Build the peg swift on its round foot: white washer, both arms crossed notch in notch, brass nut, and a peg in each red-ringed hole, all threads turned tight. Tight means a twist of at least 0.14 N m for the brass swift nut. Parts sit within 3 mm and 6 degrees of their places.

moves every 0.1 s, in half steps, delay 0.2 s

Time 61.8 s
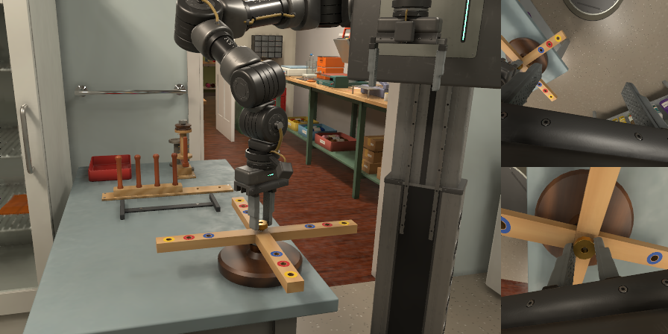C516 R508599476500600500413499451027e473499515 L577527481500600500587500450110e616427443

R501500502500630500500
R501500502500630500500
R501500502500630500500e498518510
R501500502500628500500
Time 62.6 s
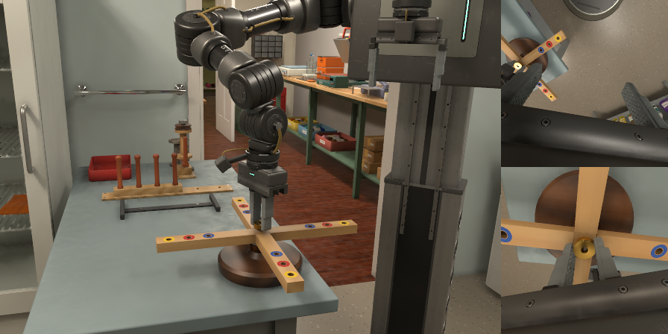C516 R508600477500600500462500592027e473506519 L577528481500600500587500450110e616427443

R501500502500628500500e499494498
R501500502500630500500
R501500502500630500500e499506503
R501500502500630500500e498496501
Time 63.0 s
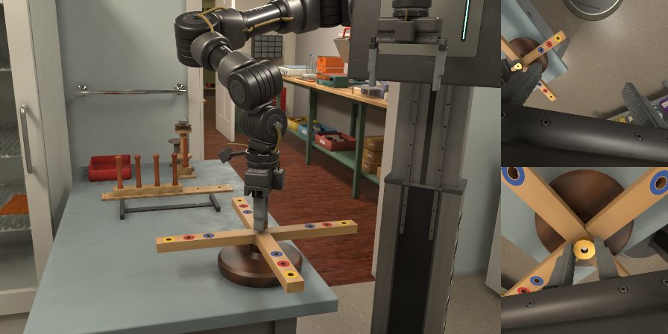C516 R508600477500600500544500590027e473505518 L577528481500600500587500450110e616427443

R501500502500628500500
R501500502500628500500e499502503
R501500502500630500500e500500500
R501500502500628500500
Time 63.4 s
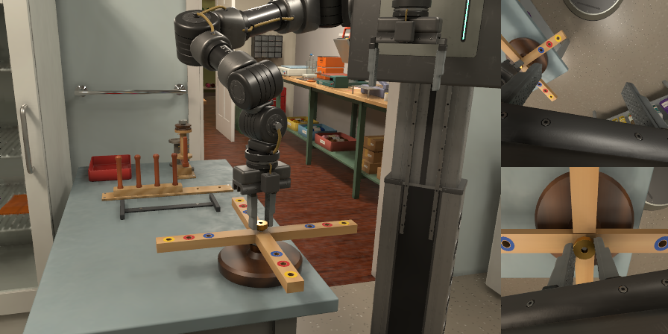C516 R508600477500600500596500526027e473506519 L577527481500600500587500450110e616427443

R501500502500622500500e501506502
R501500502500584500500
hold
hold
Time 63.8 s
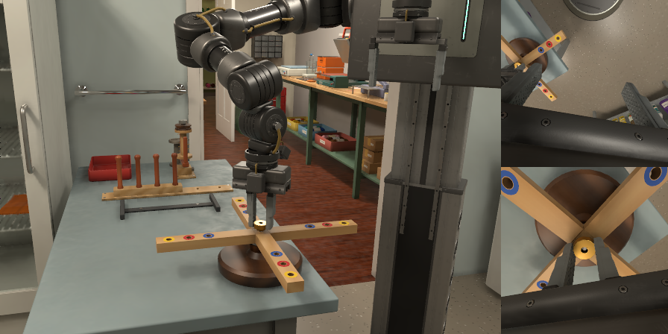C516 R508600477500600500585500448027e473506519 L577527481500600500587500450110e616427443

hold
R501500502500500500511
hold
hold
R500500500
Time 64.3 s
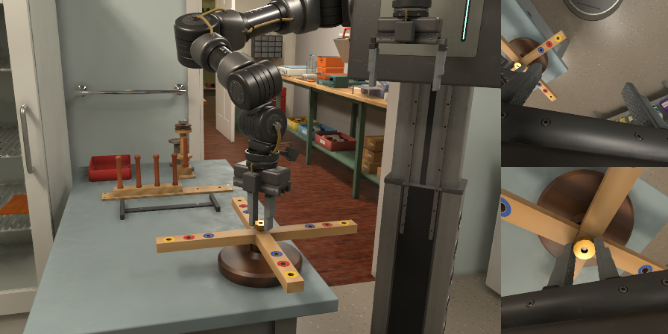C516 R508600477500600500581500441027e473507519 L577528481500600500587500450110e616427443

R499500498500492500500
R499500498500452500500
R499500498500408500500
R500498500500378500500e501478488
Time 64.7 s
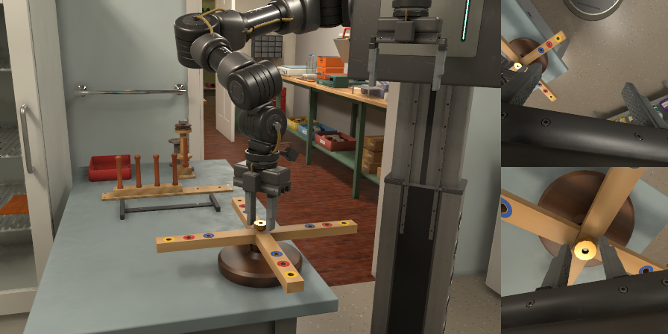C516 R508600477500600500583500444038e473507519 L577527481500600500587500450110e616427443

R500500500500372500500
R500500500500372500500
R501500502500370500500
R500498500498370501500e503474487
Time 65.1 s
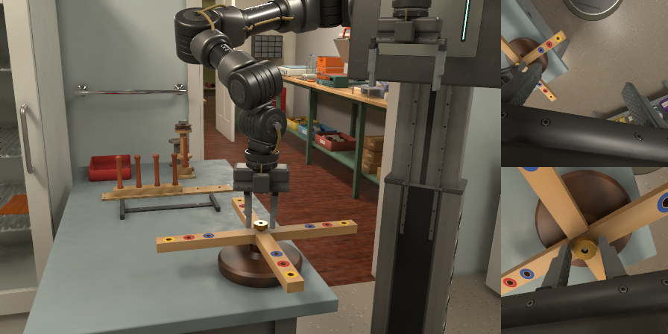C516 R508600477500600500599500517038e473503517 L577527481500600500587500450110e616427443

R500500500500370500500
R500500500500372500500
R502500499500372500500
R500500500500370500500e504474487
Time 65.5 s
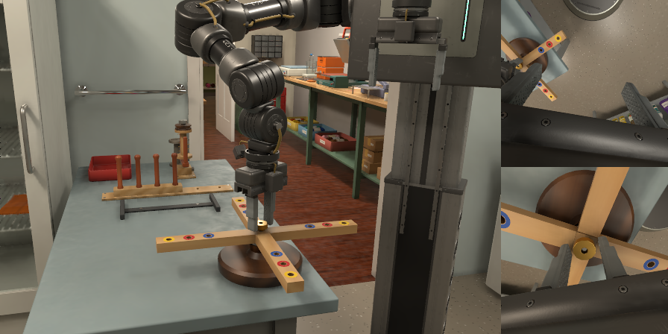C516 R508600477500600500553500585038e474499515 L577527481500600500587500450110e616427443

R500500500500372500500
R500500500500372500500
R500498500500372500500
R500498500500370500500
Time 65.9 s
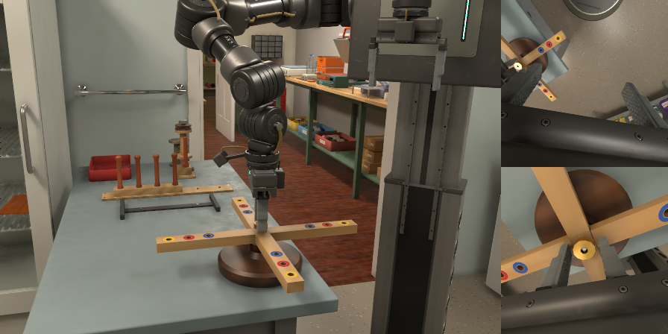C516 R508600477500600500472500596038e475494513 L577527481500600500587500450110e616427443

R500498500500372500500e504492494
R501500502500372500500
R500500500500372500500e500500500
R500500500500372500500
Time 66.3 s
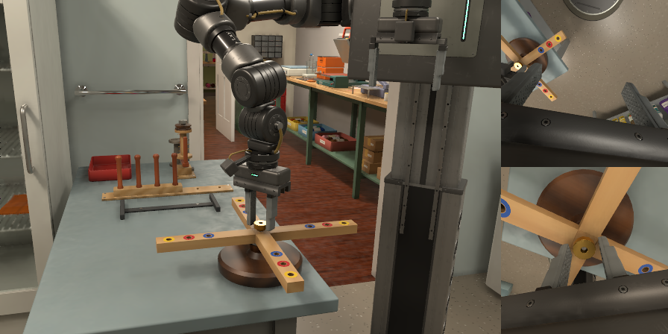C516 R508600477500600500409500542038e475492511 L577528481500600500587500450110e616427443

R500500500500370500500e500500500
R500500500500370500500e499506503
R500500500500370500500
R500500500500372500500e497500504
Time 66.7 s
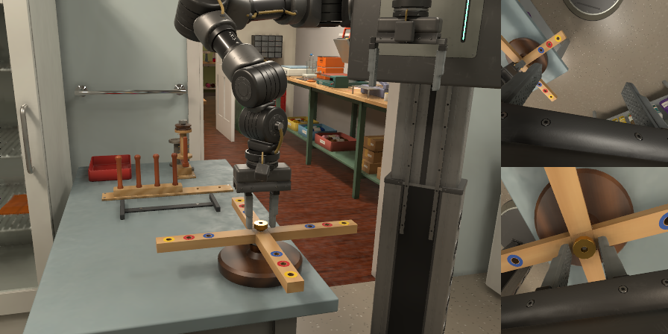C516 R508600477500600500408500460038e475492511 L577527481500600500587500450110e616427443

R500500500500370500500
R500500500500372500500
R500500500500378500462
R500498500500418500500
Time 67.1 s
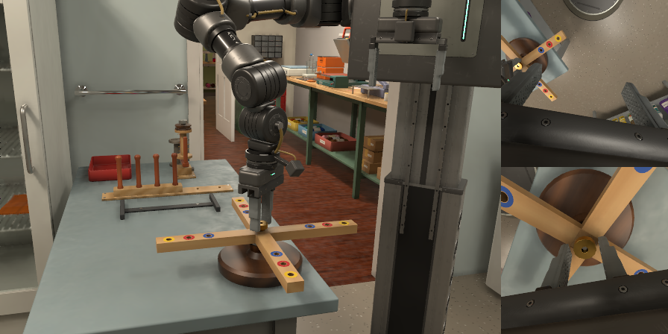C516 R508600477500600500469500405038e476491511 L577527481500600500587500450110e616427443

R501500502
hold
hold
hold
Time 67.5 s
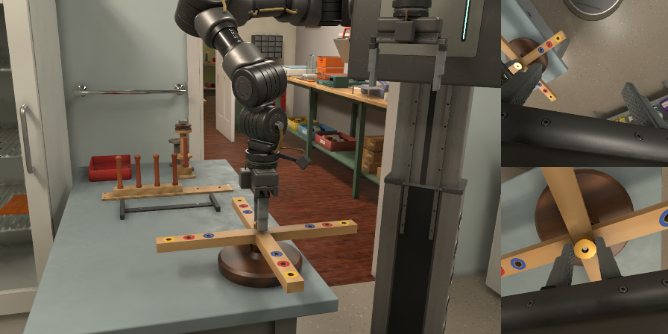C516 R508600476500600499516499401027e476489510 L577527481500600500587500450110e616427443

R501500502502508499500
R501500502502546499500
R501500502500592500500
R501500502500620500500
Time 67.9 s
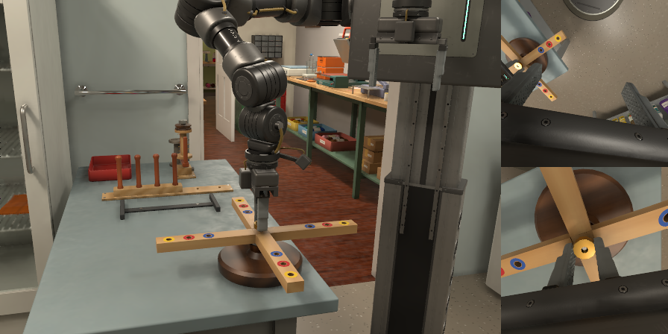C516 R508600476500600500507500400027e476490510 L577527481500600500587500450110e616427443

R501502502500628500500
R501502502500628500500
R501502502499628498500
R501502502499628498500
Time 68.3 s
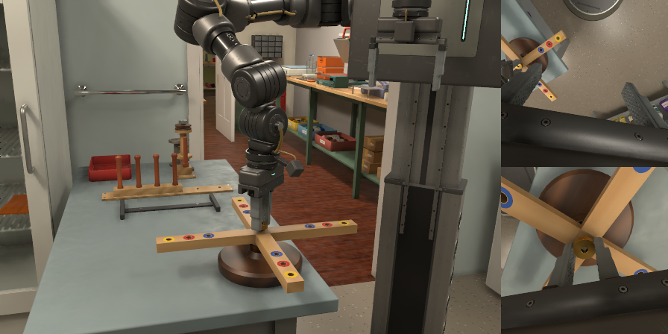C516 R508600477499600500432499427027e475495513 L577527481500600500587500450110e616427443

R500502500500628500500e496522511
R500502500500628500500
R500502500500628500500
R500502500499628498500e496520513
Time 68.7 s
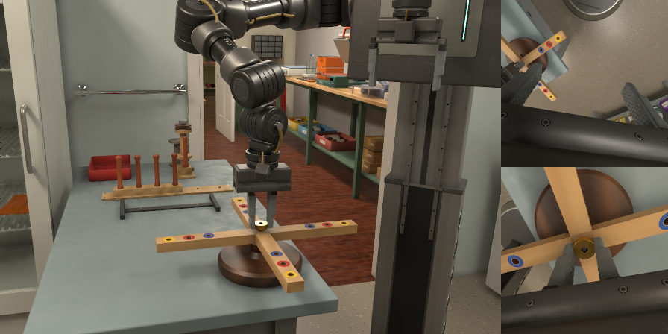C516 R508600477500600500400500502027e474499515 L577527481500600500587500450110e616427443

R500502500500628500500
R500502500500628500500
R500502500498628501500
R500502500498630501500
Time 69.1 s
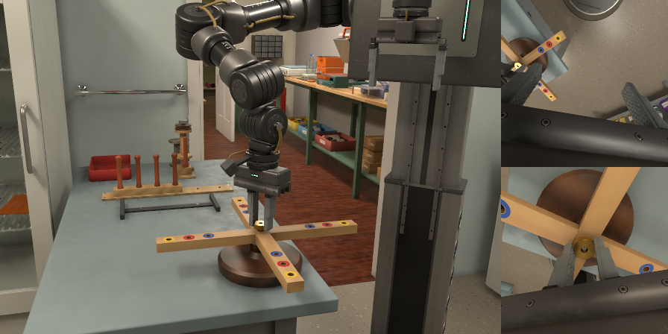C516 R508600477500600500434500575027e473503517 L577527481500600500587500450110e616427443

R498502501500630500500e498518510
R498502501500630500500e497500504
R498502501500628500500e498496501
R498502501500628500500
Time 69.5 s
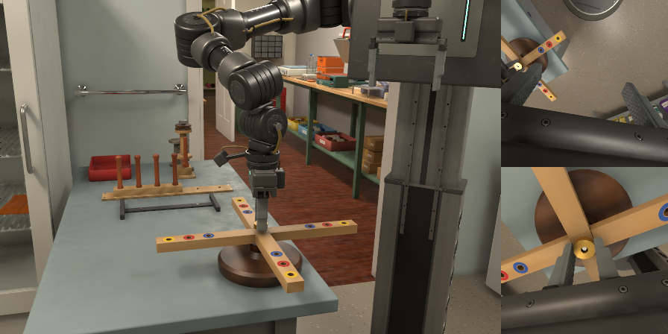C516 R508600477500600500513500599027e473506518 L577528481500600500587500450110e616427443

R498502501498628501500e500498500
R499502503498628501500
R499502503500628500500e500502500
R501502502500630500500e498498501
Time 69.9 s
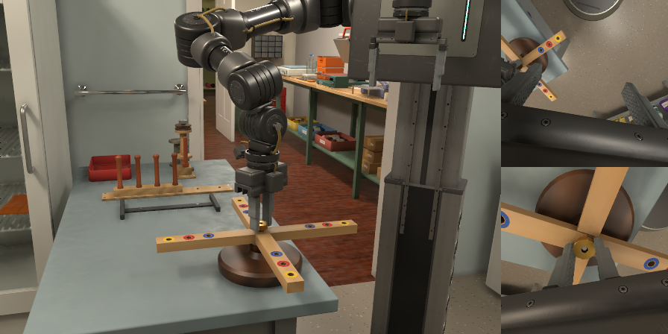C516 R508600476500600500583500556027e473506519 L577527481500600500587500450110e616427443

R499502503500628500500
R501502502500628500500e501506502
R501502502500620500500
R501502502500582500500
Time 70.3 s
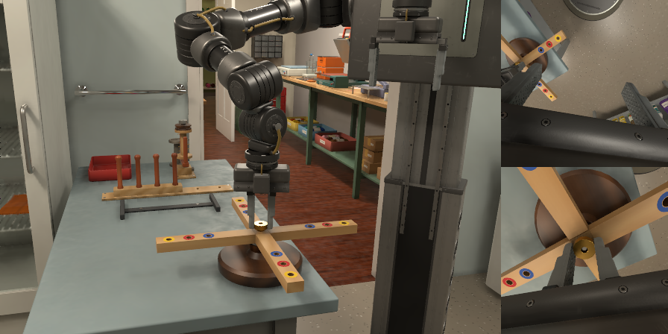C516 R508600476500600500597500476027e473507519 L577527481500600500587500450110e616427443

R501502502500536500500
hold
hold
R501502502500500500511
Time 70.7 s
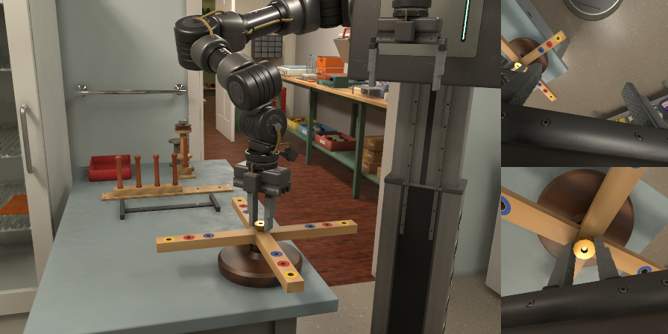C516 R508600476500600500582500442027e473508520 L577527481500600500587500450110e616427443

hold
hold
R500500500
R500498500500492500500
